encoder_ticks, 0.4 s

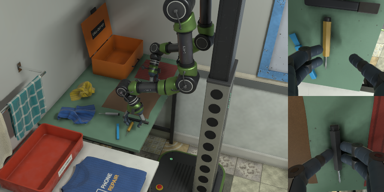R joints 11 -14 84 40 -81 68, 325 -200 19, 0 0 -100, 0 -100 0, 10, tips 0 -12 145, 12 15 146, -12 15 146. L joints 3 -16 92 -1 -111 -2, 290 233 54, 9 0 -100, -100 -2 -9, 44, tips 0 31 145, 12 -30 146, -12 -30 146. Torso joints 829. Base. Camera -278 1647 1401, 27 -75 -60, -94 -34 1
2179,1884,2999,2498,1122,2820,10,0,-12,145,12,15,146,-12,15,146,2082,1869,3096,2038,786,2029,44,0,31,145,12,-30,146,-12,-30,146,829,0,0,2048

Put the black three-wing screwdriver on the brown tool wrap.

2179,1885,2998,2498,1123,2820,0,0,-8,144,12,11,145,-12,12,145,2061,1920,3041,2059,769,2061,44,0,31,145,12,-30,146,-12,-30,146,829,0,0,2048
